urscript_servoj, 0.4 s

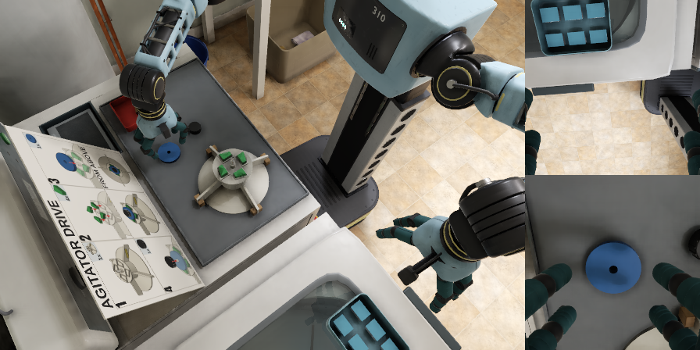R joints 84 14 -90 56 86 -85 -142, 586 -87 73, 0 0 -100, -100 -9 0, 58, tips 19 -37 131, 19 37 131, -19 37 131, -19 -37 131. L joints 25 114 -9 107 -63 99 -78, 349 450 300, 0 0 -100, 0 -100 0, 112, tips 19 66 131, 19 -66 131, -19 -66 131, -19 66 131. Torso joints 756. Base. Camera 648 421 882, -25 -35 -90, -86 51 4
servoj([1.4644, 0.2405, -1.5711, 0.9837, 1.4981, -1.4864, -2.4826]) # right
rq_move(122) # right
set_thumb([0.019, -0.037, 0.131]) # right
set_index([0.019, 0.037, 0.131]) # right
set_middle([-0.019, 0.037, 0.131]) # right
set_ring([-0.019, -0.037, 0.131]) # right
servoj([0.4313, 1.9942, -0.1538, 1.8716, -1.1067, 1.7339, -1.3562]) # left
rq_move(0) # left
set_thumb([0.019, 0.066, 0.131]) # left
set_index([0.019, -0.066, 0.131]) # left
set_middle([-0.019, -0.066, 0.131]) # left
set_ring([-0.019, 0.066, 0.131]) # left
set_torso([0.756])
set_base([0.000, 0.000, 0.0000])

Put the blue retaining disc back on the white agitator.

servoj([1.3860, 0.2111, -1.5896, 0.9208, 1.4606, -1.4115, -2.5010]) # right
rq_move(138) # right
set_thumb([0.019, -0.033, 0.131]) # right
set_index([0.019, 0.033, 0.131]) # right
set_middle([-0.019, 0.033, 0.131]) # right
set_ring([-0.019, -0.033, 0.131]) # right
servoj([0.4324, 1.9942, -0.1546, 1.8716, -1.1066, 1.7340, -1.3564]) # left
